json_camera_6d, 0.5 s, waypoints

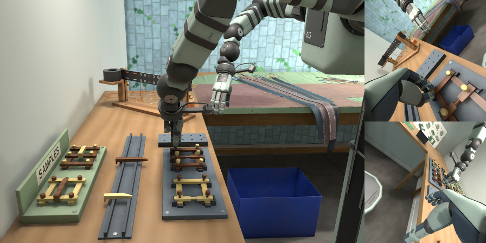R 142 -45 1113, 1 94 34, -38 32 -87, 81, tips 13 -10 103, 18 89 104, 3 90 105, -11 90 102. L -18 56 887, -1 94 34, 5 34 -94, 1, tips 12 -30 104, 21 -44 106, 5 -42 104, -8 -35 48. Base. Camera 399, 1 -94 -34
{"right": {"position": [0.142, -0.045, 1.113], "rotation": [0.924, 0.125, -0.363, -0.384, 0.315, -0.868], "gripper": 0.081, "thumb": [0.013, -0.010, 0.103], "index": [0.018, 0.089, 0.104], "middle": [0.003, 0.090, 0.105], "ring": [-0.011, 0.090, 0.102]}, "left": {"position": [-0.018, 0.056, 0.887], "rotation": [0.999, -0.005, 0.052, 0.051, 0.340, -0.939], "gripper": 0.001, "thumb": [0.012, -0.030, 0.104], "index": [0.021, -0.044, 0.106], "middle": [0.005, -0.042, 0.104], "ring": [-0.008, -0.035, 0.048]}, "base": [0.000, 0.000, 0.000]}

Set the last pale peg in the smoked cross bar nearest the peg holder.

{"right": {"position": [0.142, -0.045, 1.113], "rotation": [0.924, 0.125, -0.363, -0.384, 0.315, -0.868], "gripper": 0.081, "thumb": [0.013, -0.010, 0.103], "index": [0.018, 0.089, 0.104], "middle": [0.003, 0.090, 0.105], "ring": [-0.011, 0.090, 0.102]}, "left": {"position": [-0.018, 0.058, 0.888], "rotation": [0.999, -0.004, 0.053, 0.051, 0.340, -0.939], "gripper": 0.000, "thumb": [0.014, -0.036, 0.102], "index": [0.019, -0.038, 0.104], "middle": [0.005, -0.041, 0.103], "ring": [-0.008, -0.035, 0.048]}, "base": [0.000, 0.000, 0.000]}
